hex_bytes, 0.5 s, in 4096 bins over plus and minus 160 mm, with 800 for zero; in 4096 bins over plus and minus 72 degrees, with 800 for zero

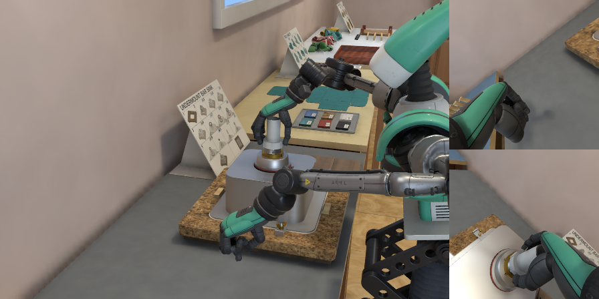R 137 498 1375, 0 100 0, -98 0 18, 56, tips 14 11 125, 21 82 126, 4 82 125, -12 76 122, -28 79 109. L 31 609 948, -1 100 0, 98 1 -21, 0, tips 22 -44 81, 17 -48 125, 6 -43 75, -10 -40 66, -22 -38 60. Base. Camera 1513, 0 36 93, 100 0 0

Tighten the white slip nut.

7F37E17F980180523D4D880A7BD8008018438008008318008008908007FF885800800800800800800800FFF800800800800800800800800800800800800800800800800800800
